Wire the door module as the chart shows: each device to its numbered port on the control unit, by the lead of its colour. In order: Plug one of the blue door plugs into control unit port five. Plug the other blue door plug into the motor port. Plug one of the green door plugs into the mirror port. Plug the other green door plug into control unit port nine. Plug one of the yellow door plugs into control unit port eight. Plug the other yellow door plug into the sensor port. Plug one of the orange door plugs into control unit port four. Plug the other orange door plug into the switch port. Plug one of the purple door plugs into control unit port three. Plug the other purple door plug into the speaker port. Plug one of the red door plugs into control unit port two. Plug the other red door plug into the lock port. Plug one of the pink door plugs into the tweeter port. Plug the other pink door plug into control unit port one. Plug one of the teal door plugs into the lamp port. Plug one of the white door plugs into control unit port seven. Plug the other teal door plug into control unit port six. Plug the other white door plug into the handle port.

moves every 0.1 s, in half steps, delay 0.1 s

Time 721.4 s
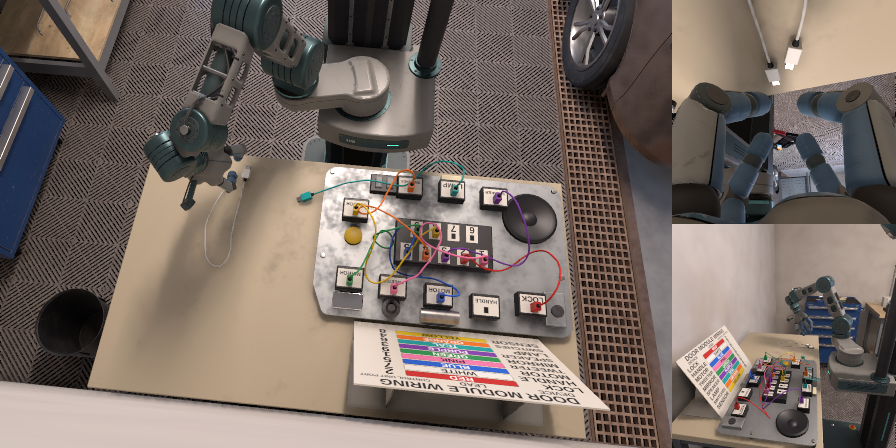C568 R436740386518586547458463583042t500470658i530500658m500531658r470500658e462652405

R491546499515502493500
R498522499507498497500
hold
hold
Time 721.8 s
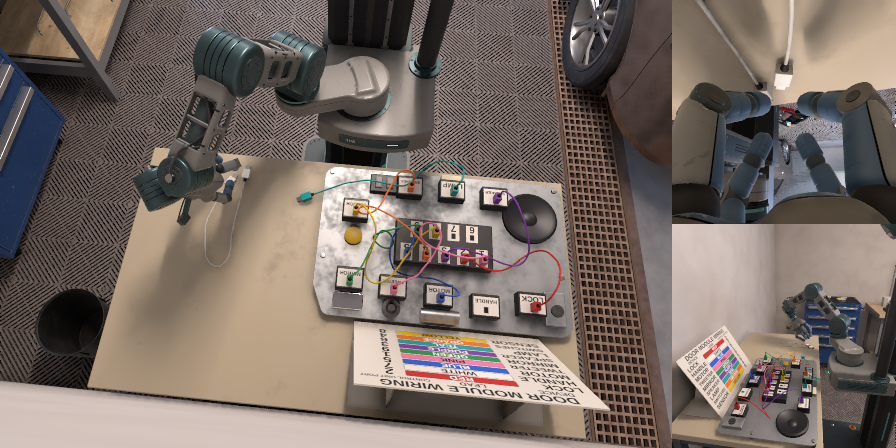C568 R433751386526579556459456580042t500470658i530500658m500531658r470500658e455662391

R500500500
hold
R502506504500504500500e493508517
R505516511498512499500e483508539
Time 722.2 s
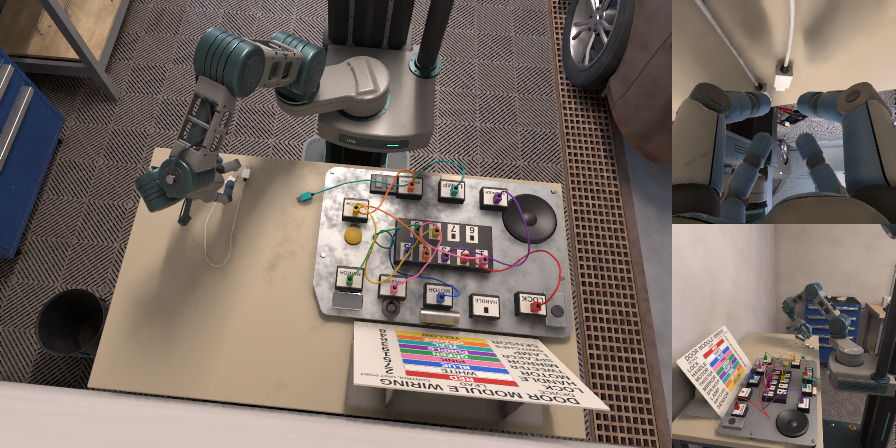C568 R433751386525579556459456580042t500470658i530500658m500531658r470500658e455662392

R506526516498518499500
R505532513497520498500
R503532507497516498500
R499528504498510499500
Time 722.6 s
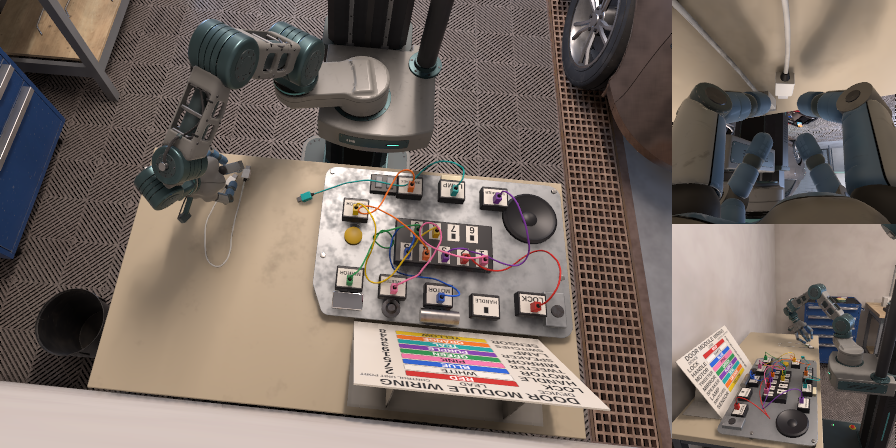C568 R435756388531579553467457584042t500470658i530500658m500531658r470500658e451663398

R499524502
R500518500
R500510500t500513500i488500500m500488500r512500500
R498506499
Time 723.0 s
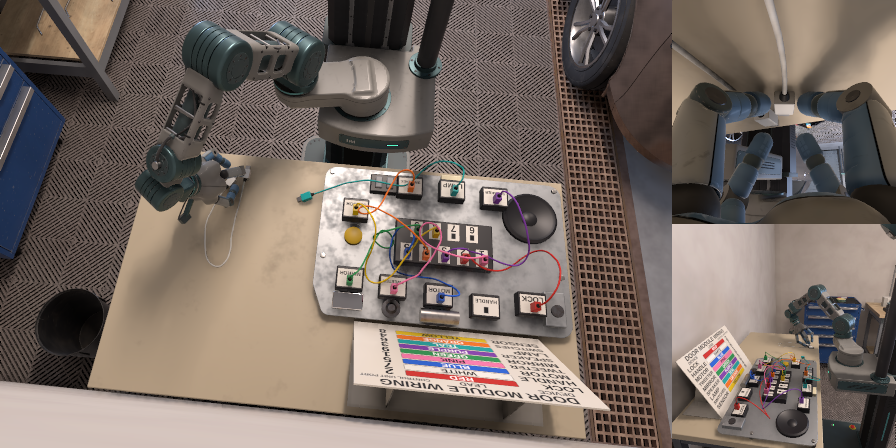C568 R435761389533579552470457585041t500470658i530500657m500530658r470500658e449665398

R498506496t500511500i488500500m500487500r512500500
R498504496t500506496i491500495m500493496r507500496
R498506496t500513491i481500488m500485490r515500490
Rt500516489i477500485m500483487r517500487
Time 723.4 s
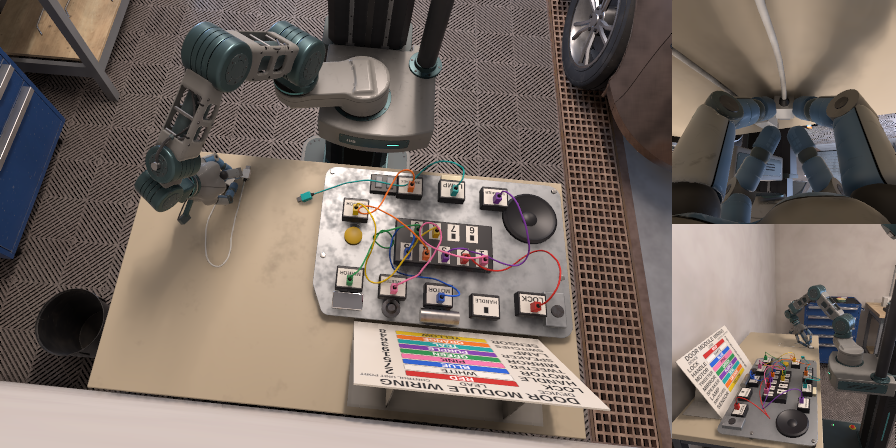C568 R435762388534579551470457585021t500477659i523500659m500517657r483500657e448665398

Rt500517491i475500486m500486490r515500490
Rt500517491i474500485m500489492r512500492
Rm500489493
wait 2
R502486501496500502500
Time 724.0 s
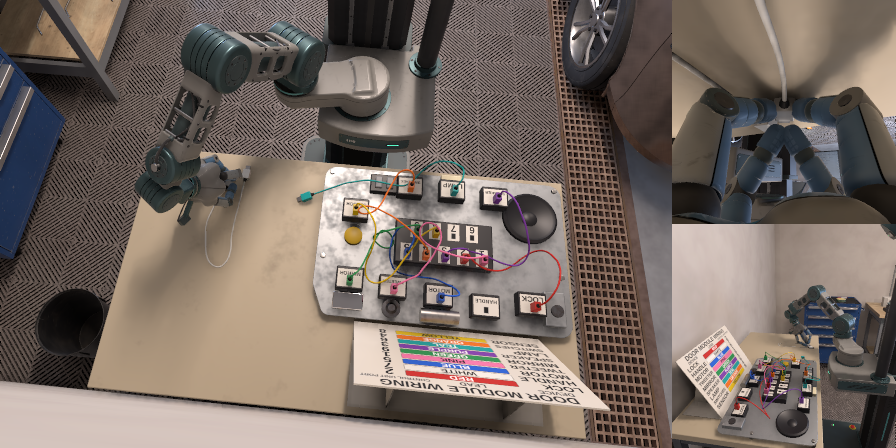C568 R434762388533579551470457585012t500479656i523500656m500510650r491500651e448666397

R502464501492500504500
R502428501484498509500
R499400497476496513500e544436581
R497384483467488516500
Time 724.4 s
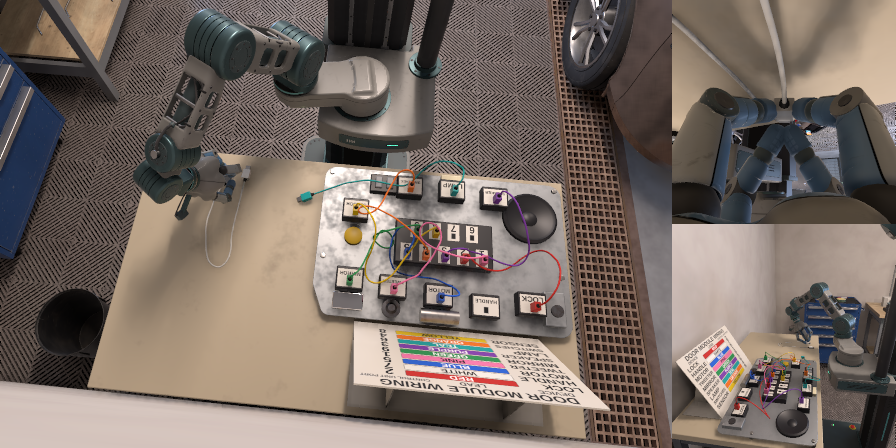C568 R434755388530583547471462588012t500479656i523500656m500510650r491500651e452659403

R495382465460480519500
R493392447459472520500
R491404435460464523500
R488408426460456523500
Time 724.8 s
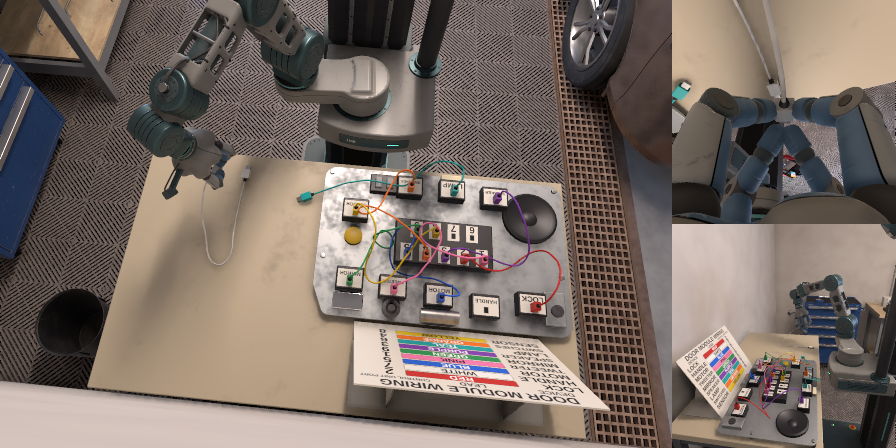C568 R433731380512596525463482591012t500479656i523500656m500510650r491500651e464647421

R486410418461448524500
R488410416465444529500
R486408418468442532500
R488402426472442537500
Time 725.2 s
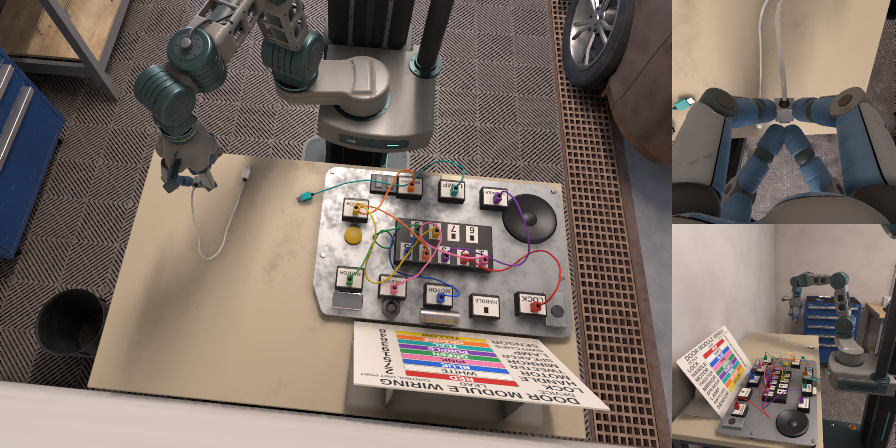C568 R429712363490599497434495575012t500479656i523500656m500510650r491500651e471643427

R488398436474444541500
R493388447478446546500
R494382459480448550500
R498382474485456550500
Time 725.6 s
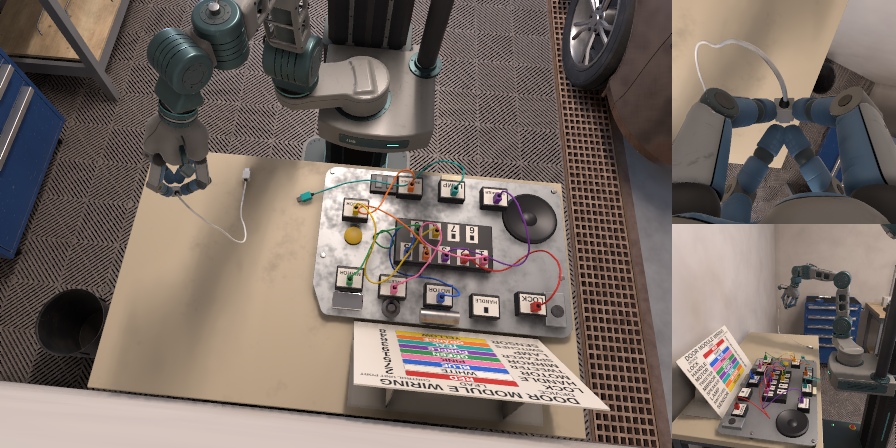C568 R426690349469590470412484544012t500479656i523500656m500510650r491500651e476642431

R500388490489464551500e510500524
R502402497495472545500
R503416499498478538500
R511432491500480532500
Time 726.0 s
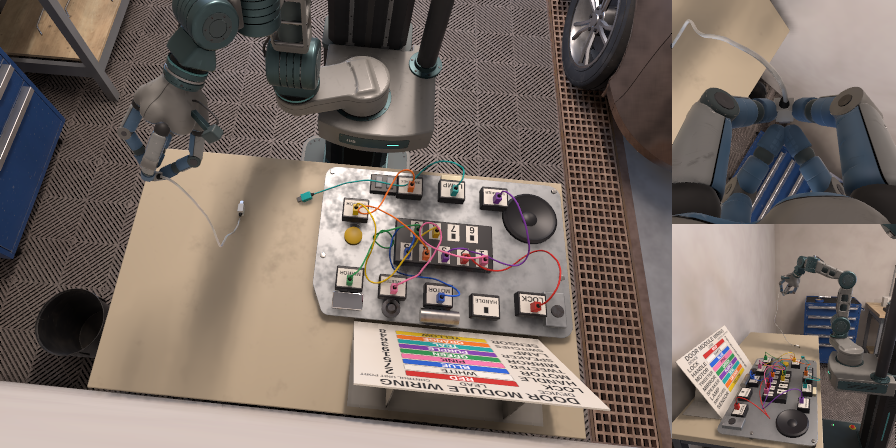C568 R426666345451573452413455521012t500479656i523500656m500510650r491500651e479642435

R517446485503480527500
R526462479506478523500
R535472471508476520500
R540484467510476517500
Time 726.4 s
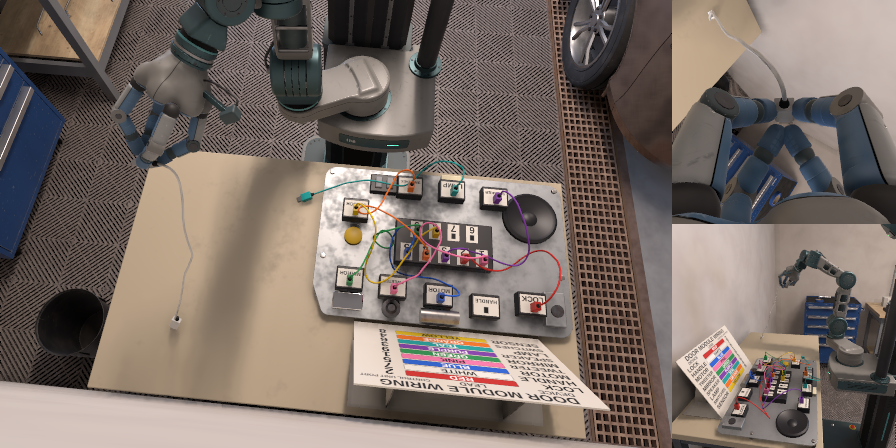C568 R430653342446563444423437505012t500479656i523500656m500510650r491500651e481642432

R541494465511476515500i473500484
R543502466514474515500
R544506467515474513500
R546510469515474513500
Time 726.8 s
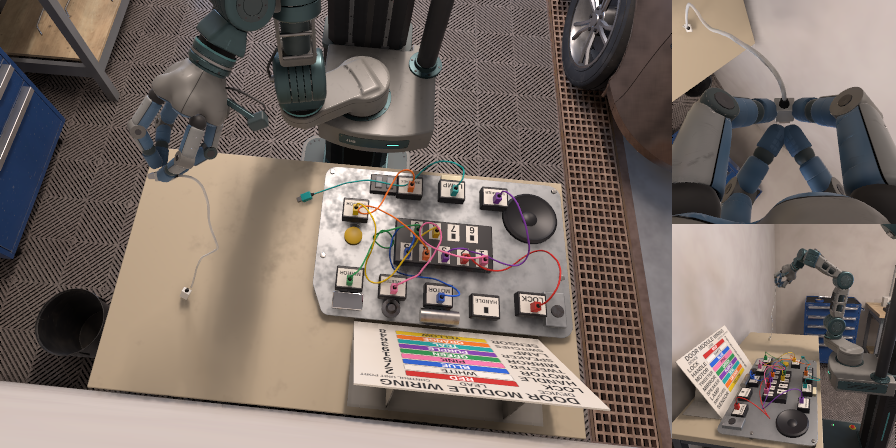C568 R438651335449562441430430487012t500479656i523500656m500510650r491500651e482642428

R547514471515474513500
R546518479515474513500
R547522481517474514500
R550528484520472514500
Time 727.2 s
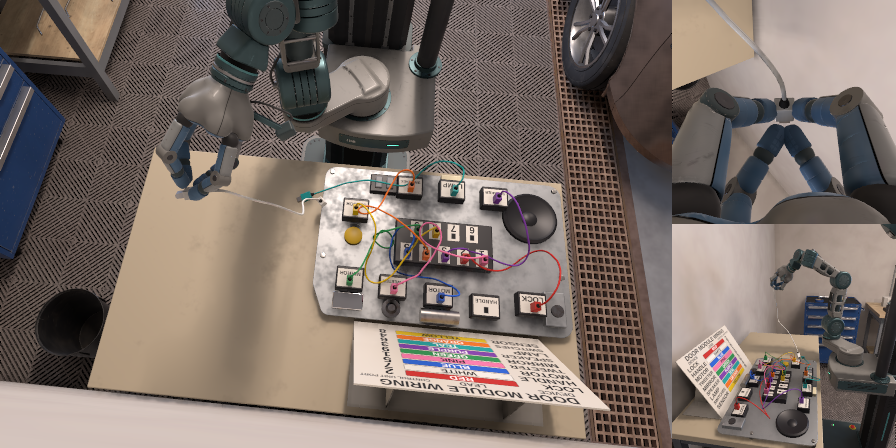C568 R449655329454564438443426464012t500479656i523500656m500510650r491500651e483642424

R555536487523470513500
R560544490524468514500
R565548494526464515500
R572554491529458518500
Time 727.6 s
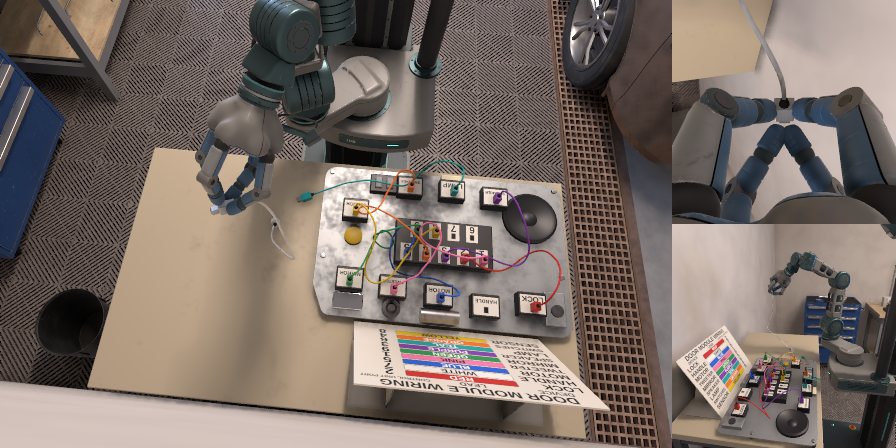C568 R461663326461570440462428441012t500479656i523500656m500510650r491500651e483642423

R579560491534454518500
R587566490537450521500
R593570489541446521500
R596570491542442520500
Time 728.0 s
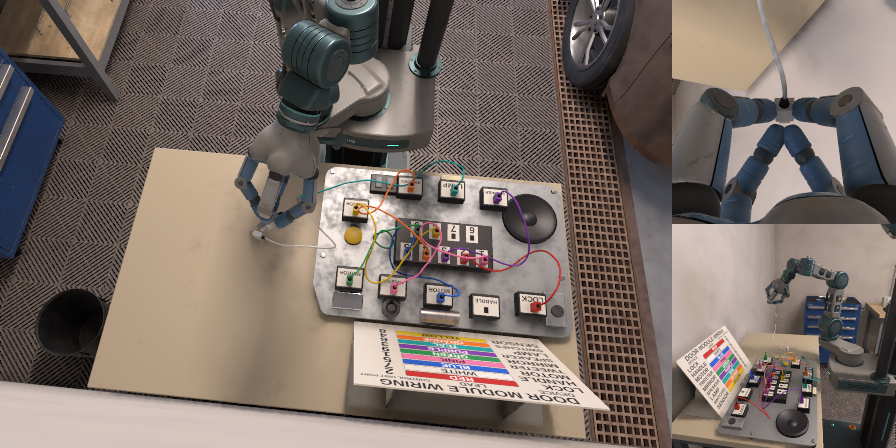C568 R476674324469578445492440420012t500479656i523500656m500510650r491500651e485642419

R597568494541440518500
R598560502538438519500
R601552512534436518500
R602544517529434518500
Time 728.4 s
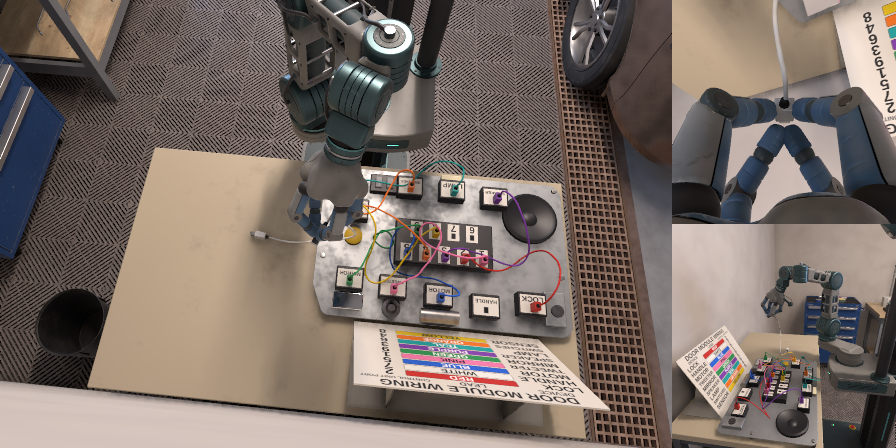C568 R496689324477588458536468412012t500479656i523500656m500510650r491500651e491642410

R601538523526434518500
R601536526525434517500
R601536523525432517500
R598536524525432517500
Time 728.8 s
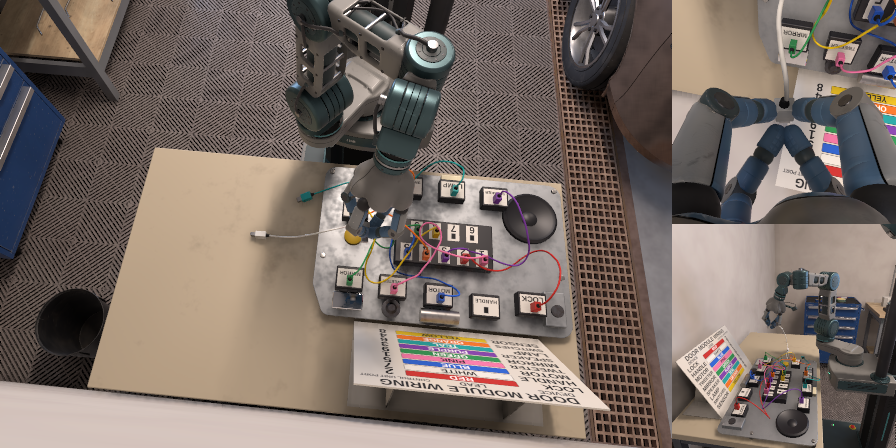C568 R518698328483593467577492436012t500479656i523500656m500510650r491500651e498642405

R596536523525434517500
R598536524526434518500
R599536522528434519500
R602538522528434519500e594520456
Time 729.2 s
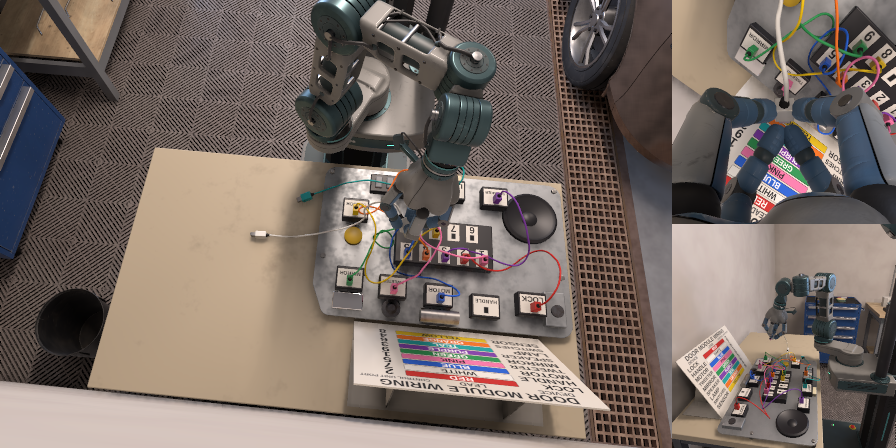C568 R539706333484596477597512481012t500479656i523500656m500510650r491500651e509643398

R605542524530436520500e610520457
R610550527530440523500
R616558526531444526500
R609570525531454529500
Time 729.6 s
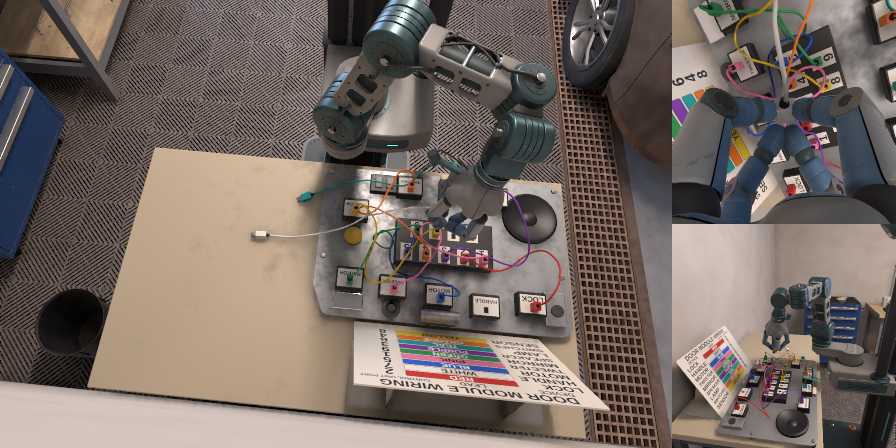C568 R564717339475596491590526536012t500479656i523500656m500510650r491500651e539648388

R596578523528466529500e667534479
R578582520524478529500e653540486
R557578515517488524500e628544487
R529550508509494516500t500516492i472500483e578532493
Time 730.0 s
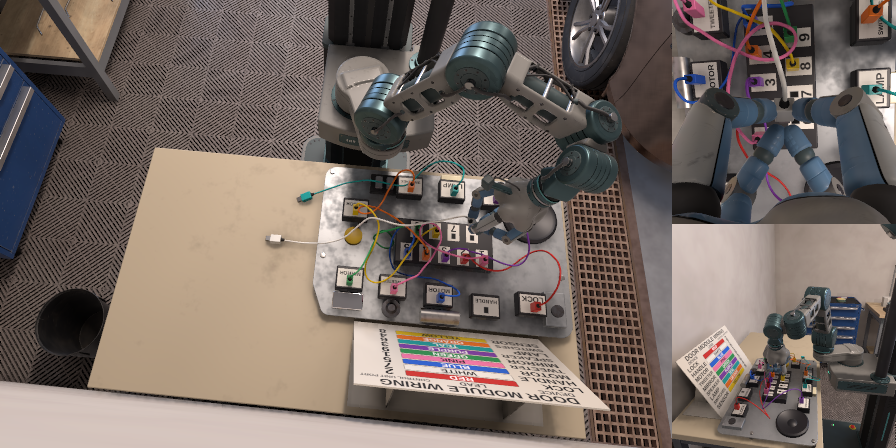C568 R581731343459591501574533559012t500479656i523500656m500510650r491500651e565654384

R509520501e530510499
hold
hold
hold
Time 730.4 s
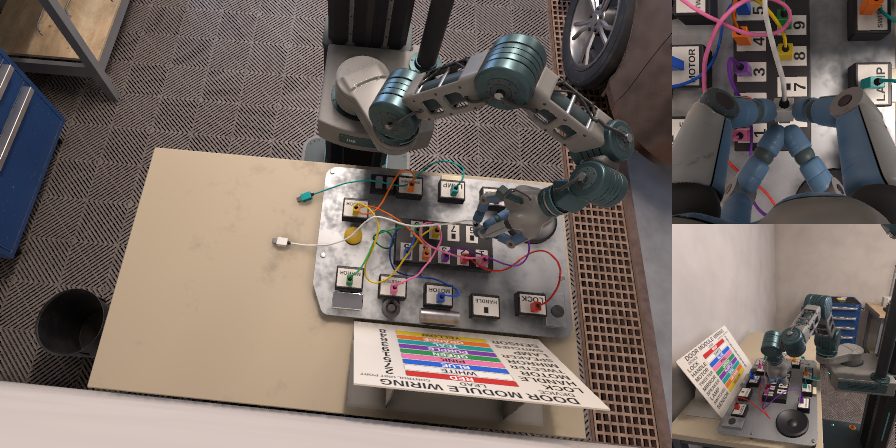C568 R585738344452588504570535562012t500479656i523500656m500510650r491500651e576658383

hold
hold
R506512502503498502500
R512522504504498505500
